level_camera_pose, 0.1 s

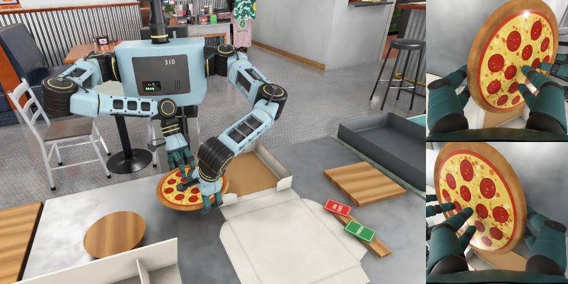R -124 547 757, 24 88 -40, -43 47 77, 80, tips 18 -47 131, 19 49 131, -19 49 131, -19 -47 131. L -59 546 639, -22 89 40, -44 -46 77, 80, tips 19 47 131, 19 -49 131, -19 -48 131, -19 47 131. Base. Camera 622, -2 50 87, 100 5 0
R469637439524588460457547577080t500500500i500500500m500500500r500500500 L485636410478589540456454577080t500500500i500500500m500500500r500500500 B500500500

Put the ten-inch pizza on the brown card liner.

R469632438523588459456547577063t500499500i500489501m500489501r500499500 L485633410477588541457453577064i500512501m500510501
